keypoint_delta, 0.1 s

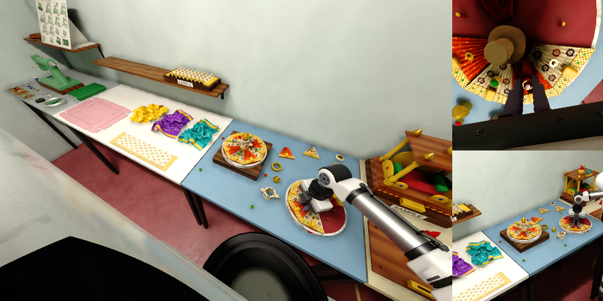R 315 605 240, -1 100 0, 19 0 -98, 15. Base. Camera 1449, 0 74 67, 100 0 0

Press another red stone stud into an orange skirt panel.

R500498500497500514503500486 B500500500
